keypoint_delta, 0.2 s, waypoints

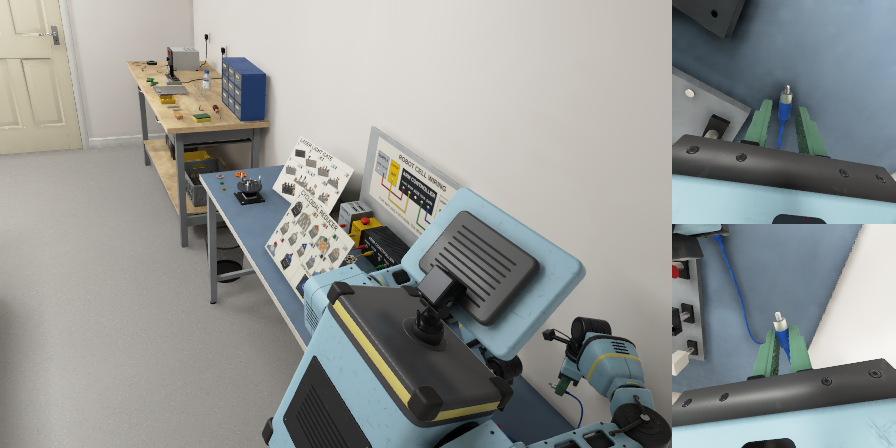R 731 980 882, 1 100 0, 56 0 83, 13. L 556 1132 890, 0 100 2, 66 -2 76, 30. Base. Camera 1156, 6 52 85, 99 -12 0

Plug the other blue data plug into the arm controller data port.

R500500500507500510492500489 L499514500502500501502500501 B500500500
